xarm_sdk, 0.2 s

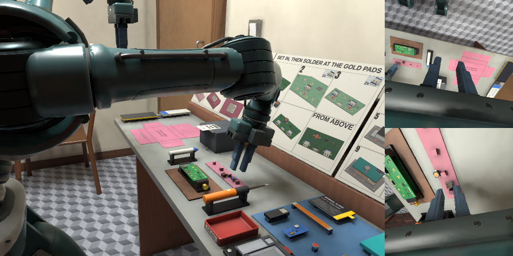R 510 -31 48, -27 3 -96, 95 -14 -28, 19. L 270 226 328, 0 0 -100, 0 100 0, 29. Base. Camera 94 -622 388, 40 86 -32, 91 -42 2
right.set_servo_cartesian([509.7, -30.8, 47.7, -164.0, 0.4, 81.7])
right.set_gripper_position(144)
left.set_servo_cartesian([270.0, 226.0, 328.1, 180.0, 0.0, 180.0])
left.set_gripper_position(227)
base.move(0.0, 0.0, 0.0)

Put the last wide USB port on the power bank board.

right.set_servo_cartesian([509.0, -30.2, 45.3, -164.1, 0.4, 81.8])
left.set_servo_cartesian([270.0, 226.0, 328.0, 180.0, 0.0, 180.0])
base.move(-0.1, -0.1, 0.0)
